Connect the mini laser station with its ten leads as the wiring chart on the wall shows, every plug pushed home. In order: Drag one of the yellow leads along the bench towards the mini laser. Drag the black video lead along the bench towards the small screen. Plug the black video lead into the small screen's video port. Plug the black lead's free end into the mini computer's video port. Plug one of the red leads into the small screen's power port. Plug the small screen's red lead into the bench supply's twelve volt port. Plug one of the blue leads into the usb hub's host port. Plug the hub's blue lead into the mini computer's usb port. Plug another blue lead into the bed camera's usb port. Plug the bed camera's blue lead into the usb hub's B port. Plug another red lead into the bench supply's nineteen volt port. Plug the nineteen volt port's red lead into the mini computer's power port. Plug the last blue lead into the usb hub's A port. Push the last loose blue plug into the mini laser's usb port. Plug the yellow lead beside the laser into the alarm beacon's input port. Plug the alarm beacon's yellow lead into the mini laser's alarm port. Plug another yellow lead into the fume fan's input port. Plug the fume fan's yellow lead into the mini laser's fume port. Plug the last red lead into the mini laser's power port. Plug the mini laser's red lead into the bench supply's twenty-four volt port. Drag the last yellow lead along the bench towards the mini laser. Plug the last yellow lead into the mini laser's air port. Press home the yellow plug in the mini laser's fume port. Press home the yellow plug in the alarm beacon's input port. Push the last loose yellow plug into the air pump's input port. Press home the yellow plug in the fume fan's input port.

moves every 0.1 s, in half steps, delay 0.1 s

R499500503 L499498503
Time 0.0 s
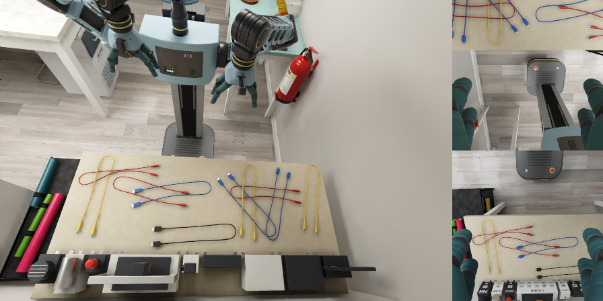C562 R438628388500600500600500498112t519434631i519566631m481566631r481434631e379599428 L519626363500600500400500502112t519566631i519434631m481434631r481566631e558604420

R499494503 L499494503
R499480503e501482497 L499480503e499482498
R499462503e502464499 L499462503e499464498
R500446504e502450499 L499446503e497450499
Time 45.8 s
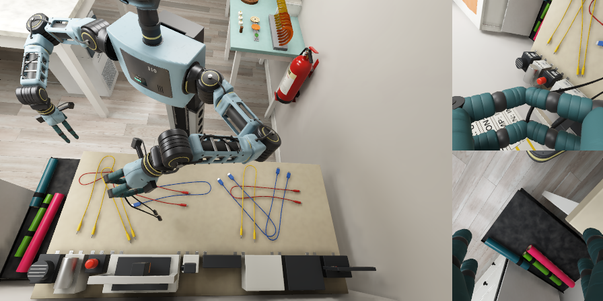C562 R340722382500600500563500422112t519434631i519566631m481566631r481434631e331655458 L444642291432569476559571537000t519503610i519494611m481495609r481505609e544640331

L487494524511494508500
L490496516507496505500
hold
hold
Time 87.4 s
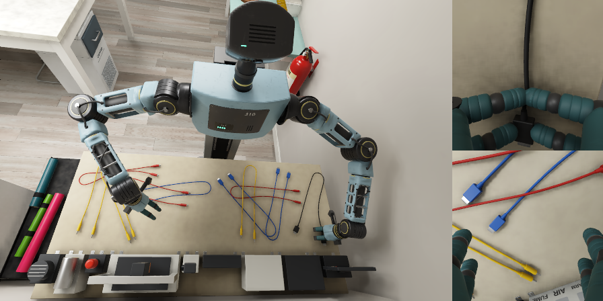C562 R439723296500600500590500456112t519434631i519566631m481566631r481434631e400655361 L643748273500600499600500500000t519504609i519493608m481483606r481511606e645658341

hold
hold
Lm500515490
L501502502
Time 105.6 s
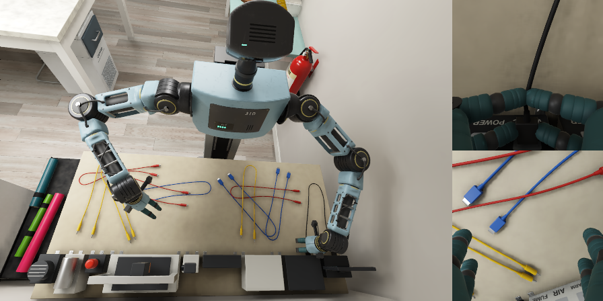C562 R440722297500600499590500456112t519434631i519566631m481566631r481434631e400655361 L617741260500600496600500497000t519505608i519493608m481484608r481515607e637663330

L501500493
L501500502t500496496i500509492m500512492r500489493
L501500502t500508500i500495498m500501498r500499499
L499494503t500516501i500485501m500494501r500507501
L500462504t500518502i500483502m500492501r500508502
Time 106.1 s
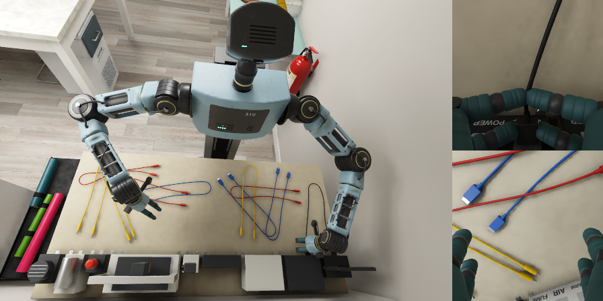C562 R439722296500600500590500456112t519434631i519566631m481566631r481434631e400655361 L617741260500600496600500497000t519506607i519493607m481484608r481516608e638662331

L500430513502498499500i500486502m500492501r500508501e520468515
L500420536502484499500t500505501i500493501m500496501r500504501e531458527
L498432559503466501500t500501500i500498500
L498456583503444501500
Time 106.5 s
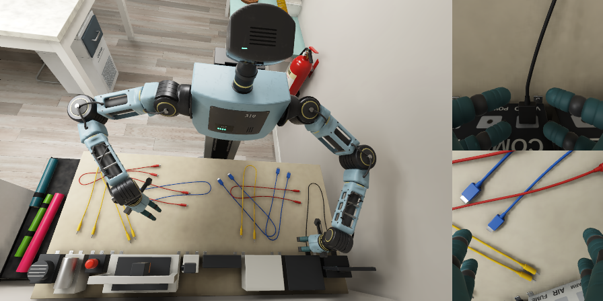C562 R440723296500600500590500456112t519434631i519566631m481566631r481434631e400655361 L617732261501600496600499500030t519523609i519477609m481476609r481524609e641658334

L500476596503426501500m500501500r500499500
L500490605504414503500
L497498608504410503500
L496500611505410502500
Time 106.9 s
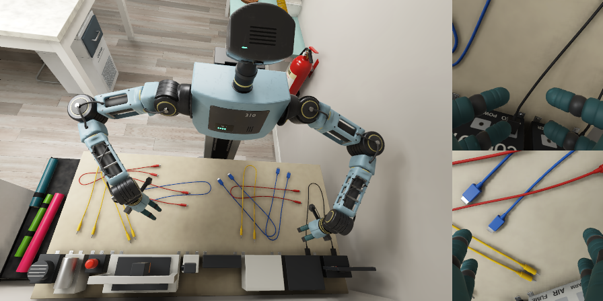C562 R440722296500600500590500456112t519434631i519566631m481566631r481434631e400655361 L616727277502600497592500539030t519523609i519477609m481477609r481523609e648652345

L497502613505410502500
L499502612504408503500
L498502610502410504500
L497502599502418504500
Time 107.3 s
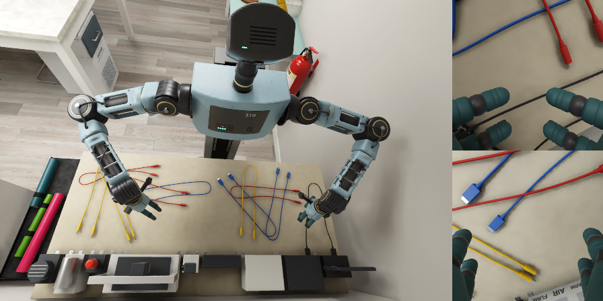C562 R440722296500600500590500456112t519434631i519566631m481566631r481434631e400655361 L616727295502600499559500581030t519523609i519477609m481477609r481523609e652645357

L497502584504432503500
L498500555504456503500
hold
L500500509
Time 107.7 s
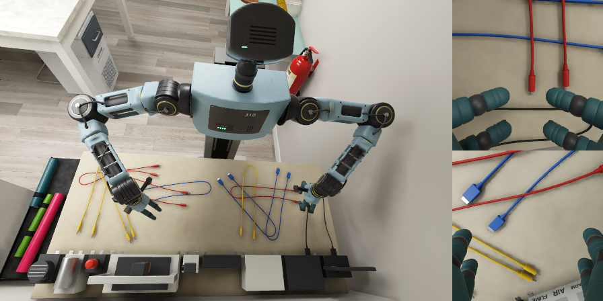C562 R440722296500600500590500456112t519434631i519566631m481566631r481434631e400655361 L615727310501600500520500598030t519523609i519477609m481477609r481523609e653637367

hold
hold
hold
hold
